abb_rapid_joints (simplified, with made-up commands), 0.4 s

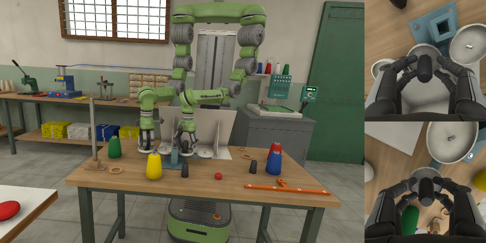R joints 14 -11 29 75 143 113 94, 427 -285 76, 0 0 -100, 82 57 0, 31, tips 18 -24 147, 18 23 146, -18 23 146, -18 -25 146. L joints -42 1 28 60 145 109 -98, 396 -85 78, 0 0 -100, -25 -97 0, 38, tips 17 31 148, 18 -24 147, -18 -23 147, -18 29 148. Torso joints 840. Base. Camera 1307 57 452, -95 -18 -25, -20 98 6
T_ROB_R: MoveAbsJ [13.9,-11.4,28.7,75.2,142.7,113.3,94.2], v10, fine, tool0;
T_ROB_R: g_MoveTo 31.1;
T_ROB_R: Set_thumb [18.5,-24.0,146.5];
T_ROB_R: Set_index [18.4,23.1,146.0];
T_ROB_R: Set_middle [-18.4,23.0,146.0];
T_ROB_R: Set_ring [-18.4,-25.2,146.2];
T_ROB_L: MoveAbsJ [-41.7,1.4,28.3,59.5,145.1,108.7,-97.9], v10, fine, tool0;
T_ROB_L: g_MoveTo 38.0;
T_ROB_L: Set_thumb [17.3,30.5,147.5];
T_ROB_L: Set_index [18.4,-23.5,146.7];
T_ROB_L: Set_middle [-18.4,-23.1,146.5];
T_ROB_L: Set_ring [-18.4,28.7,147.6];
Set_torso [840.1];
Set_base [0.0,0.0,0.0];

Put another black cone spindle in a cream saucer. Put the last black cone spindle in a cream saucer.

T_ROB_R: MoveAbsJ [13.9,-11.4,28.6,75.2,142.7,113.3,94.1], v10, fine, tool0;
T_ROB_R: g_MoveTo 29.9;
T_ROB_R: Set_thumb [18.4,-22.9,147.4];
T_ROB_R: Set_index [18.4,22.8,146.9];
T_ROB_R: Set_middle [-18.4,22.7,146.8];
T_ROB_R: Set_ring [-18.4,-23.7,147.0];
T_ROB_L: MoveAbsJ [-41.6,1.4,28.3,59.5,145.1,108.6,-97.8], v10, fine, tool0;
T_ROB_L: g_MoveTo 31.3;
T_ROB_L: Set_thumb [18.2,24.0,146.3];
T_ROB_L: Set_index [18.4,-23.5,146.6];
T_ROB_L: Set_middle [-18.4,-22.6,146.6];
T_ROB_L: Set_ring [-18.4,22.7,146.6];
Set_base [0.2,0.3,0.0];
